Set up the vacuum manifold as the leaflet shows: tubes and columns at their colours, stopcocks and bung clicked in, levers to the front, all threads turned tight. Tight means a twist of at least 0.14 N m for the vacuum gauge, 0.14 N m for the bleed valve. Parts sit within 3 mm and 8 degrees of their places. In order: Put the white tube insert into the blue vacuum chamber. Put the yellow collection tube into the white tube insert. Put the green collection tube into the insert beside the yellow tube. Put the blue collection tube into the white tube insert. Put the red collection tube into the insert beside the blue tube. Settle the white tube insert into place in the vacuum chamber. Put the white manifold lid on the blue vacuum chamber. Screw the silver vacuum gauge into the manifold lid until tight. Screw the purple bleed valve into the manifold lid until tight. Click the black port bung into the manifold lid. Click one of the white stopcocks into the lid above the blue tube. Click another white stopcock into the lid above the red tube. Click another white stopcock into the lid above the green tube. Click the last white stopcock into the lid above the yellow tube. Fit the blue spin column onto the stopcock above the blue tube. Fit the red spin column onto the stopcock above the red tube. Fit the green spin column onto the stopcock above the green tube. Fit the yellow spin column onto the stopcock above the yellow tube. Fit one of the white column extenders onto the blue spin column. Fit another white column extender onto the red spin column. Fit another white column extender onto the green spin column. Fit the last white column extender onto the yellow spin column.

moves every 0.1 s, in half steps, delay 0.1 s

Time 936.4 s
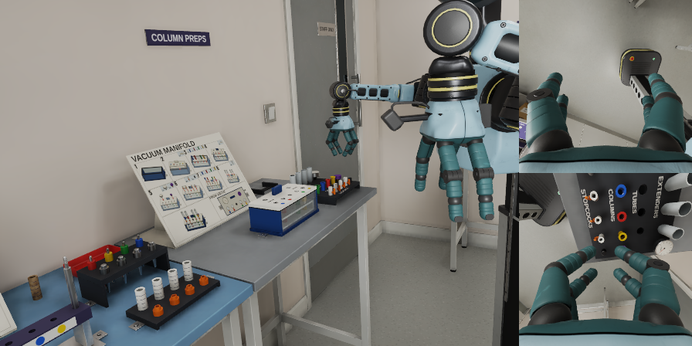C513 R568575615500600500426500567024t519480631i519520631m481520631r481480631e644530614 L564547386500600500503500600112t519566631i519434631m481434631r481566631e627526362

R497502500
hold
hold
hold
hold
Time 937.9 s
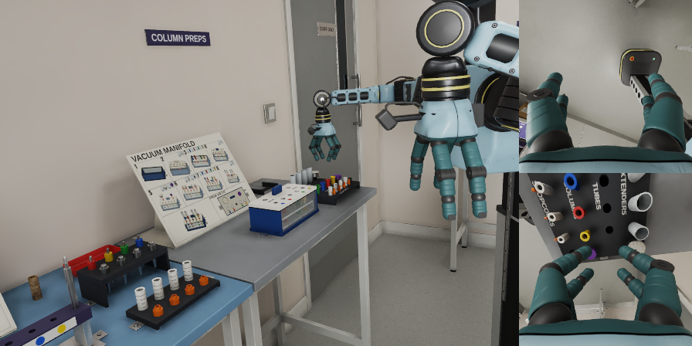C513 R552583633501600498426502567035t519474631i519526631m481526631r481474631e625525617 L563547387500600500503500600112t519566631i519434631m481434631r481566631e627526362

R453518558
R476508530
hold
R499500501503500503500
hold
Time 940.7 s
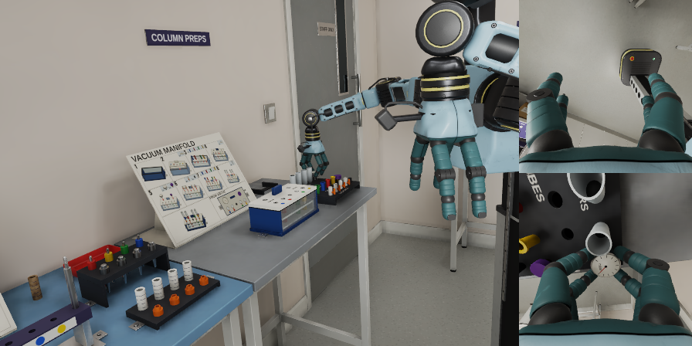C513 R545599641499600500426499567021t519482630i519519630m481519630r481481630e616525616 L563547387500600500503500600112t519566631i519434631m481434631r481566631e627526362

R500448497
R497412489
R492384476i500488496m500487495r500512496
R479374452t499508497i500486494m500485494r500514494
R468380425t499510496i500484493m500483493r500516493
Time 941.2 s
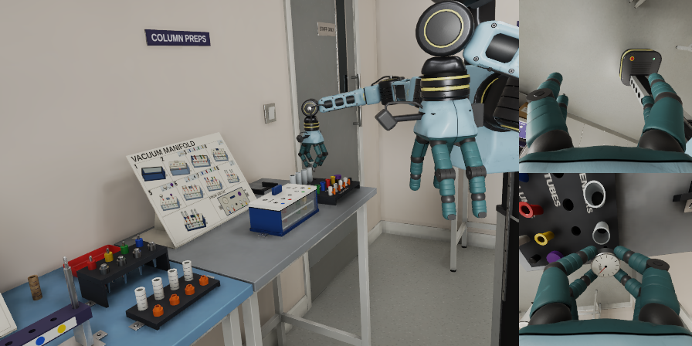C513 R544583639499600501426499567021t519482630i519519630m481519630r481481630e618523617 L563547387500600500503500600112t519566631i519434631m481434631r481566631e627526362

R454402399500500497500i500483493m500483493r500518493
R444428380e448474489
R439454367m500483493r500517493e440472486
R437474360e435472482
R437488357
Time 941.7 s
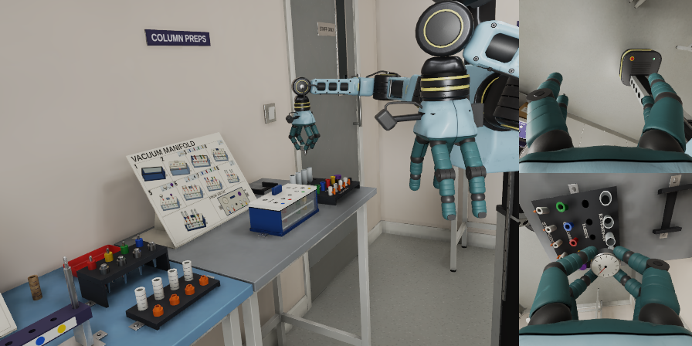C513 R533566616500600501426499567020t519482629i519518630m481519630r481482630e607518615 L563547387500600500503500600112t519566631i519434631m481434631r481566631e627526362

R437494357
R437498357
R437500357
R436500356
R436500356e406480434
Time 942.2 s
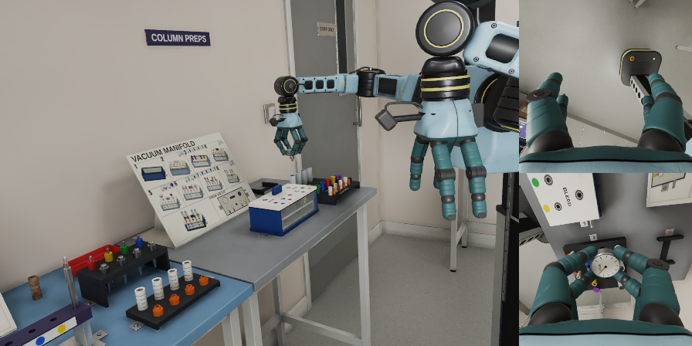C513 R518565586501600501426500567020t519482629i519518630m481519630r481482630e589514607 L563547387500600500503500600112t519566631i519434631m481434631r481566631e627526362

R436502356e407482424
R437506357e409488416
R439516359e414496407
R439526362e420502398
R445548378
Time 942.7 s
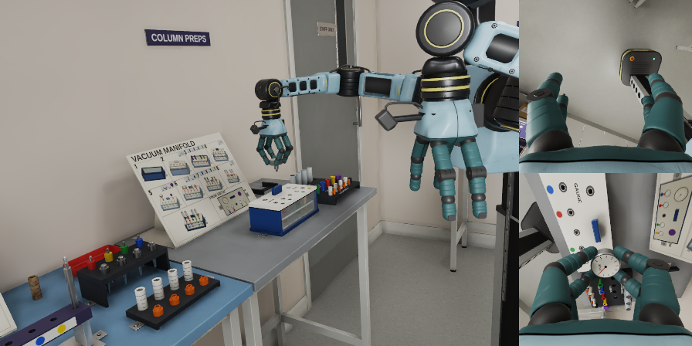C513 R504567555501600501426500567020t519482629i519518630m481519630r481482630e569512588 L563547387500600500503500600112t519566631i519434631m481434631r481566631e627526362

R457562402
R473566438
R488554468497500503500
R498534490
hold
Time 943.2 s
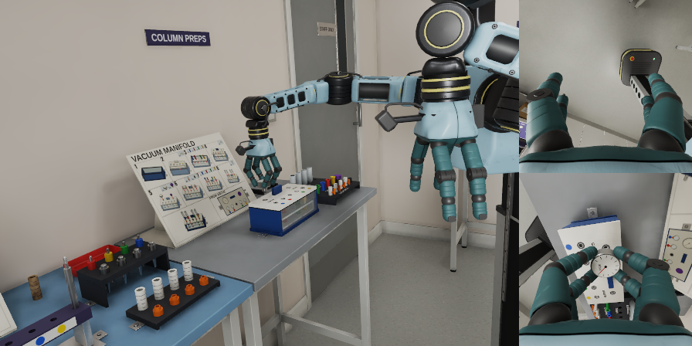C513 R496579539501600501426500567020t519482629i519518630m481519630r481482630e562517577 L563547386500600500503500600112t519566631i519434631m481434631r481566631e627526362

hold
hold
hold
hold
hold
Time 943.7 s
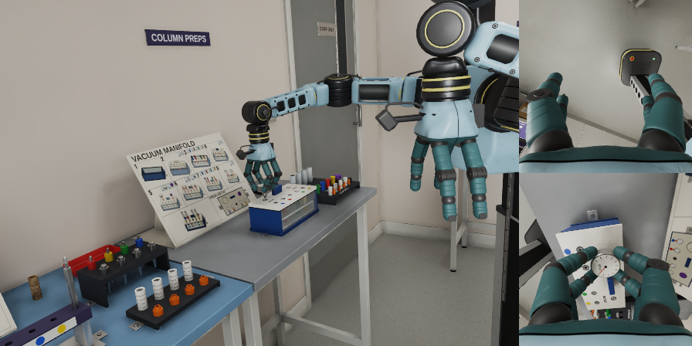C513 R496580538500600500426500567020t519482629i519518630m481519630r481482630e562517577 L563547386500600500503500600112t519566631i519434631m481434631r481566631e627526362

R503498506
hold
hold
hold
R502502504504496501500
R502506507507492504500
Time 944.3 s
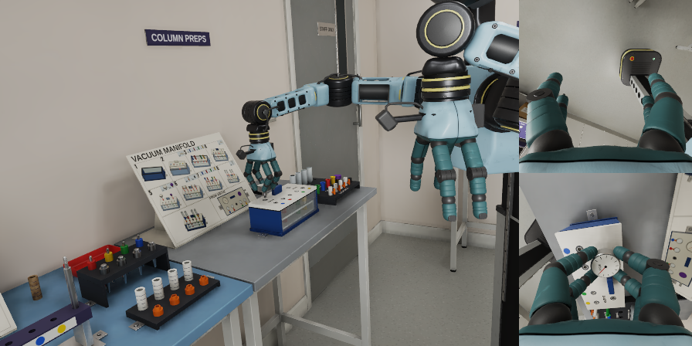C513 R496580539500600501425500567020t519482629i519518630m481519630r481482630e562517577 L563547386500600500503500600112t519566631i519434631m481434631r481566631e627526362

R503508506507492504500
R504506504
R503508503
R503512503
R501512501
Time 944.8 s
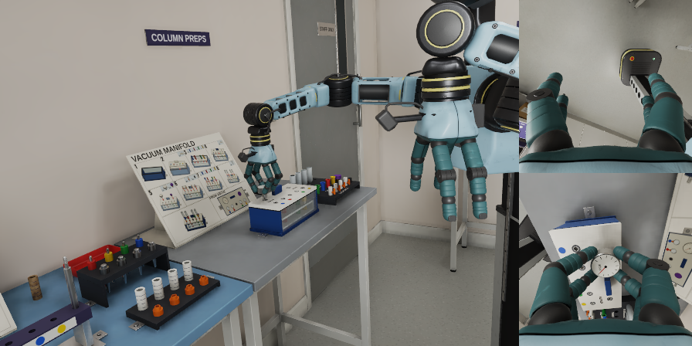C513 R496582540498600504423496564020t519482629i519518630m481518630r481482630e562517577 L563547386500600500503500600112t519566631i519434631m481434631r481566631e627526362

R503512503
hold
R503506503500506500500
R503504503500530500500
R503504503500560500500
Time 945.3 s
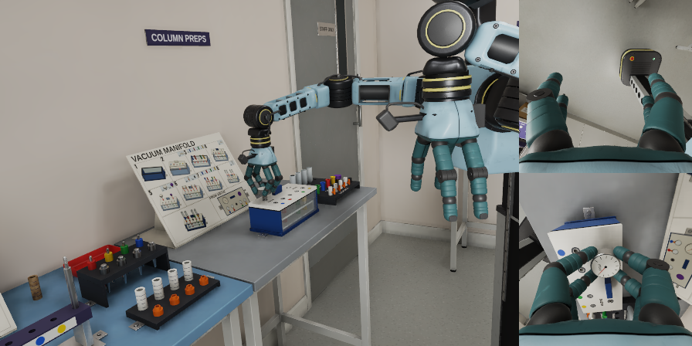C513 R496583539498600504427496568020t519482629i519518630m481518630r481482630e562518577 L563547386500600500503500600112t519566631i519434631m481434631r481566631e627526362

R502504504500594500500t500509497m500482492
R502504504500620500500
R502504504500634500500
R502504504500638500500
R502504504500640500500
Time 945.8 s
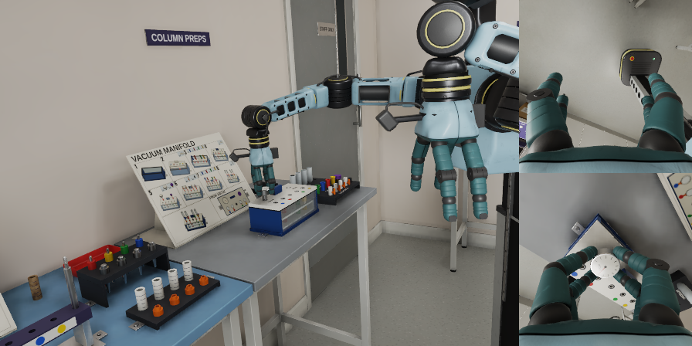C513 R496583540502600504502496600020t519482629i519518629m481518629r481482630e561518575 L563547386500600500503500600112t519566631i519434631m481434631r481566631e627526362

R502504504500640500500e498496493
R502504504500640500500
R502502504500640500500
R502502504500642500500
R502502504500642500500
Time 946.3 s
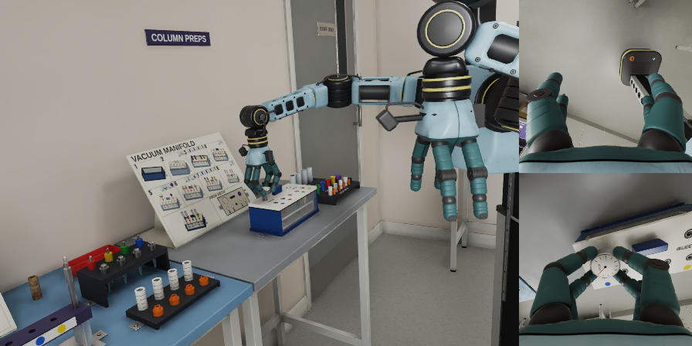C513 R496583540504600500587497549020t519482629i519518629m481518629r481481630e561517575 L563547386500600500503500600112t519566631i519434631m481434631r481566631e627526362

R503502506500640500500
R503502506500640500500
R503502506499640499500e502488504
R504502504499640499500
R504502504500640500500
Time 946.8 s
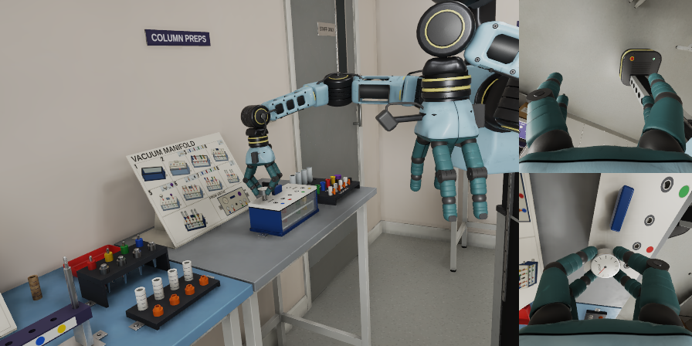C513 R496583540502600496586496449020t519482629i519518629m481518629r481481630e562515577 L563547386500600500503500600112t519566631i519434631m481434631r481566631e627526362

R504502504500640500500
R504502504500640500500
R504502504499640499500
R504502504499640499500
R504502504499638499500
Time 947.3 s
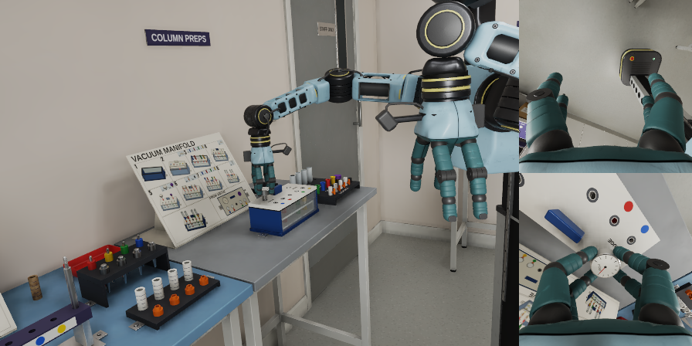C513 R496583539498600497498496400020t519482629i519518629m481518629r481482630e563513578 L563547386500600500503500600112t519566631i519434631m481434631r481566631e627526362

R504502504500622500500
R504502504500600500500
R504502504500562500500
hold
R504502504500510500500
